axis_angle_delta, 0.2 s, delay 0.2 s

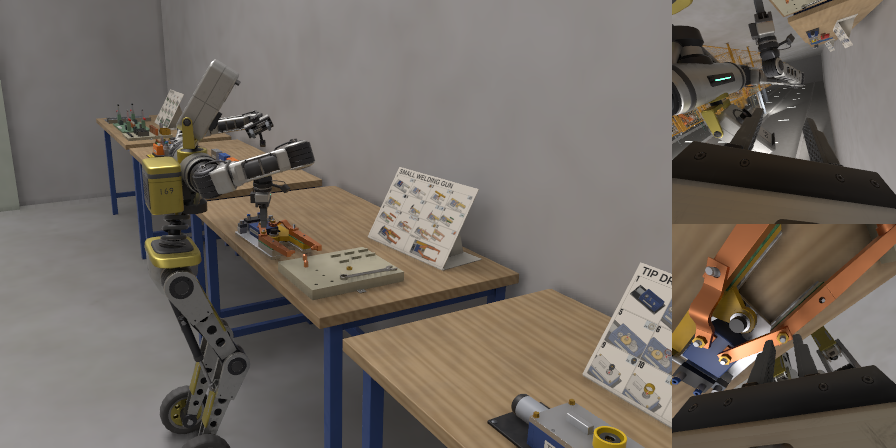R 269 -69 962, 0 1 -100, -39 -92 -1, 26. L 354 216 1244, -20 -98 -6, 88 -21 43, 56. Base. Camera -375 -2223 1664, 38 88 -30, 92 -39 0

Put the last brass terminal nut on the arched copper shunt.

right position: 2.5 -5.0 0.2; rotation: 0.00 0.00 1.00 26.0
left position: 0.0 0.0 0.0
base: 0.0 0.0 0.0
